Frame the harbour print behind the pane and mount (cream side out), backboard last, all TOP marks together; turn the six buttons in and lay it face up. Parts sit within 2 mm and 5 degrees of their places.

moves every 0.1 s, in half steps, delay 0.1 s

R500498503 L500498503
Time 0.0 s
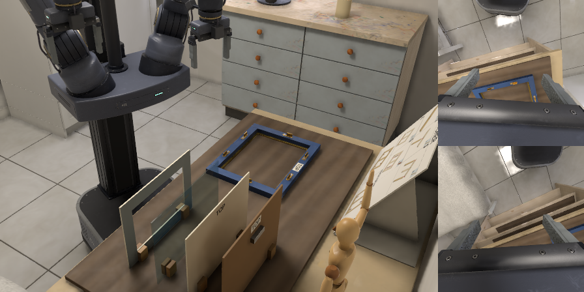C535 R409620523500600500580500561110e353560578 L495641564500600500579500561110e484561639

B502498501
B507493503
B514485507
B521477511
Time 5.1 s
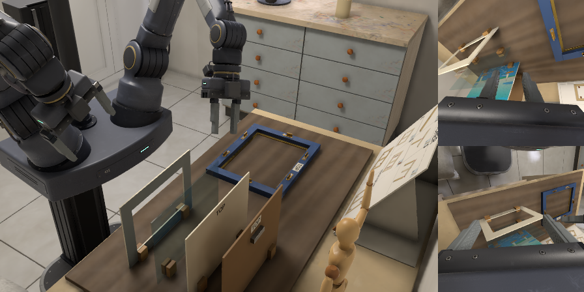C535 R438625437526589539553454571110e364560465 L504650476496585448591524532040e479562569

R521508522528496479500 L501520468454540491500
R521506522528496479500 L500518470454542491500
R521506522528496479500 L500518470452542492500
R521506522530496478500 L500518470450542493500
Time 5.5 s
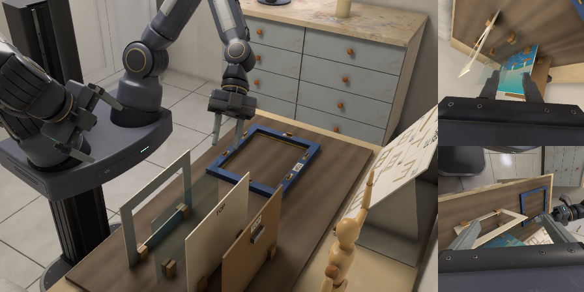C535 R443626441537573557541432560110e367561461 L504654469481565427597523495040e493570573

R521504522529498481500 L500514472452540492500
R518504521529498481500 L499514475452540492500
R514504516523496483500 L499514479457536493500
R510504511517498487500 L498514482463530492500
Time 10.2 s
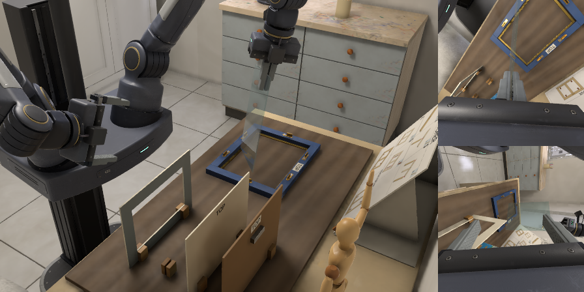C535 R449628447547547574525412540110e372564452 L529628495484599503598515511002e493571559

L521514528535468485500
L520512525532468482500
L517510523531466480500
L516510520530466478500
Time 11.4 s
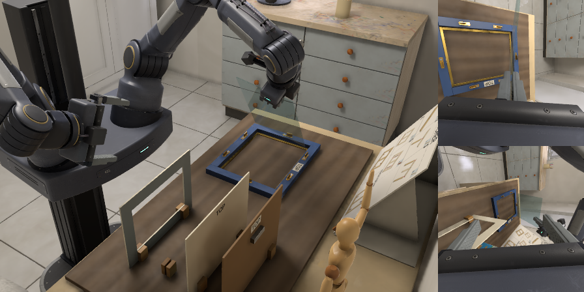C535 R449628447547547574525412540110e372564452 L540644505509579560554445564002e493577535

L504528505511484483500
L501512504505492492500
hold
hold
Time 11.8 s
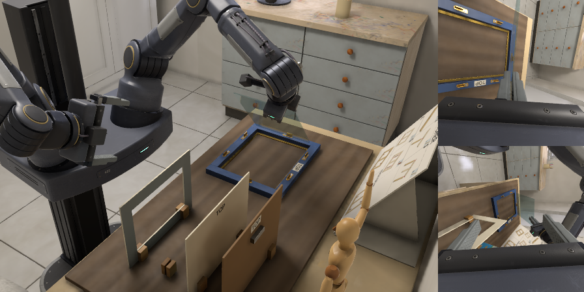C535 R449628447547547574525412540110e372564452 L541650506511574566541436565002e493581529

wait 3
L499498503
hold
hold
L503510503503500503500
L506520504505500507500
L507522506505500507500
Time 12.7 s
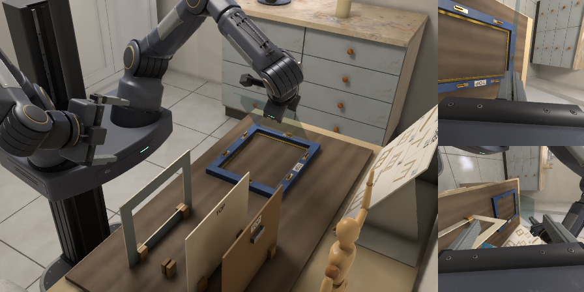C535 R449628447547547574525412540110e372564452 L541650506510574567541436565002e494582528

L504514505
L503506503
L504500500
L504498499
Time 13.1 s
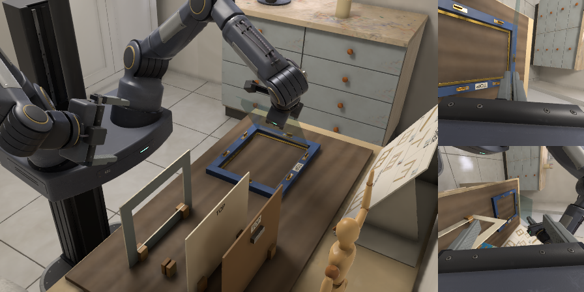C535 R449628447547547574525412540110e372564452 L543654506508573568543436564002e496584527

L503498501
L499500503499500498500
L496500506499500496500
L492504507498500494500
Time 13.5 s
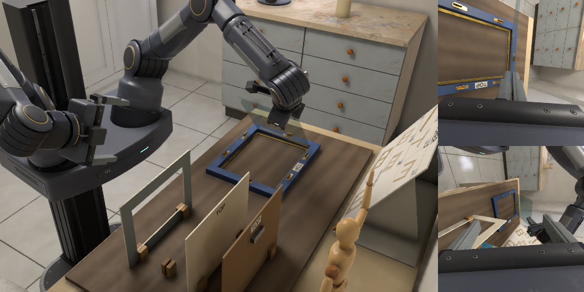C535 R449628447547547574525412540110e372564452 L544654506508573568543436564002e496585527

L492508507498500494500
L493510505499500496500
L495510504499500498540
L497506503500500500540
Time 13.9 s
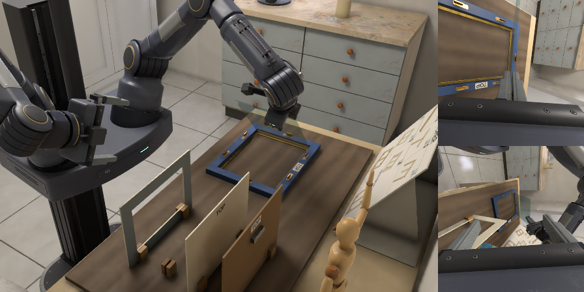C535 R449628447547547574525412540110e372564452 L542656507511574566541436565002e495583528

L499500503500500500540
L500500504498500501540
L500498504498500501533
L499498503
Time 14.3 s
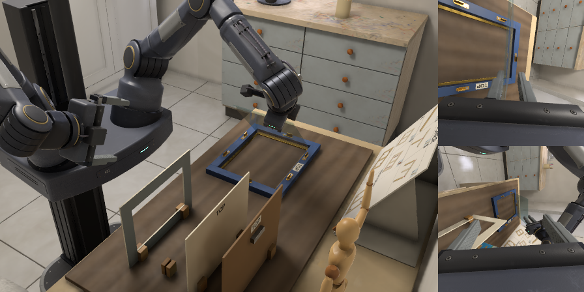C535 R449628447547547574525412540110e372564452 L542657507511574566541436565031e495583528

hold
hold
L497500499
L488506485
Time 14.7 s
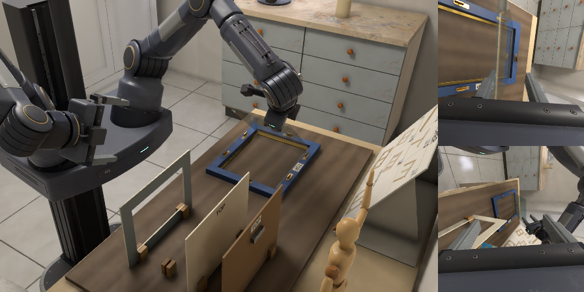C535 R449628447547547574525412540110e372564452 L542657507511574566541436565050e495583528

L477514468
L471528457
L467542452
L468552454
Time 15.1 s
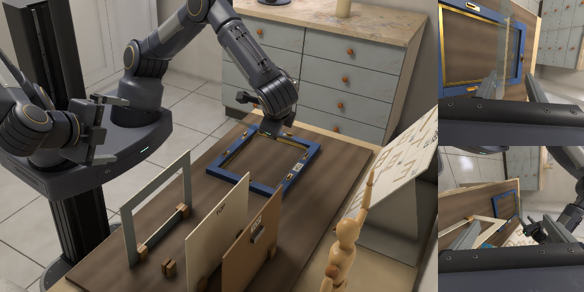C535 R449628447547547574525412540110e372564452 L538660501511574566541436565050e494586524

L473554461
L481554473
L488550485
L493542492e512528487
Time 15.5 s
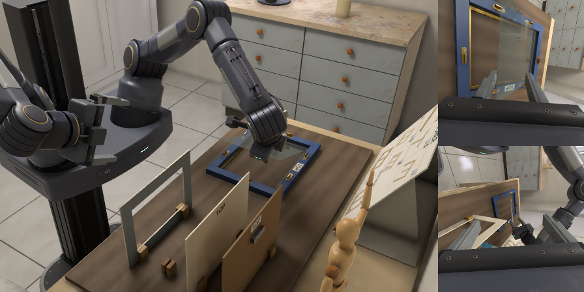C535 R449628447547547574525412540110e372564452 L533672492511574566541436565050e494593516

L495536498
L496534500
L496534501
L497528499
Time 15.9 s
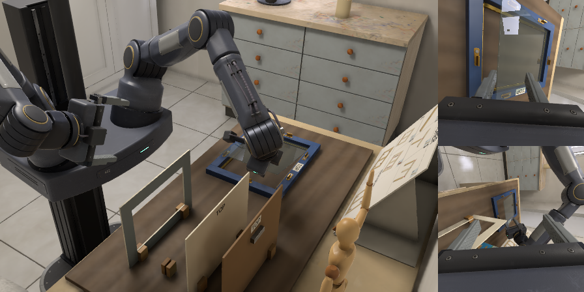C535 R449628447547547574525412540110e372564452 L531681490511574566541436565050e496598513

L494522496
L492512490
L488498485500500500500
L487480483
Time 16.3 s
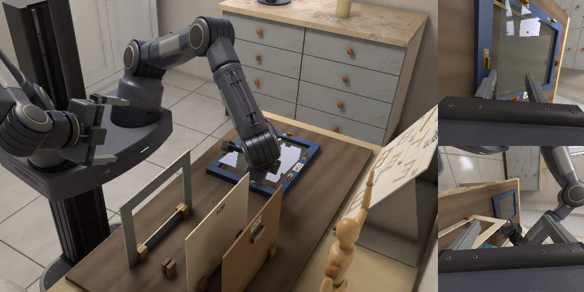C535 R449628447547547574525412540110e372564452 L530686489511574566541436565050e496601511

L487466483498502501490
L483454483490508502500
L479450482482516502500
L477466485469528503500
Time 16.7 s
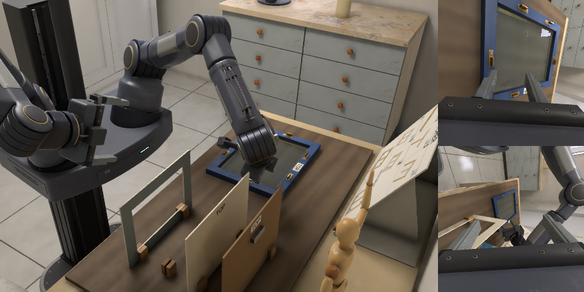C535 R449628447547547574525412540110e372564452 L528680485512576564543438566050e493598511

L476484487459538504500
L472492489453542507500
L470494488453542507500
L469492486452542507500
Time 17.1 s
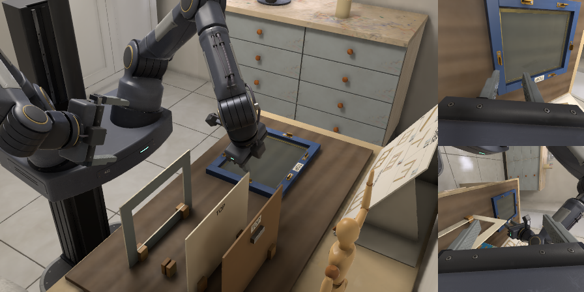C535 R449628447547547574525412540110e372564452 L522675481522590536561458567040e491582525

L468490484451544505500
L467490485451544505500
L467488485452544507500
L467486485453542507500
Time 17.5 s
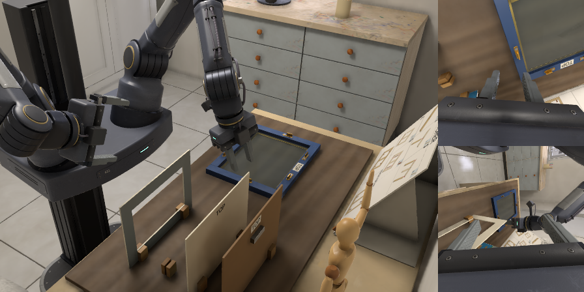C535 R449628447547547574525412540110e372564452 L516674478523597495583483553040e490571544

L465486485452544507500
L461486487452544507500
L461484487452544507500
L461482487453542507500
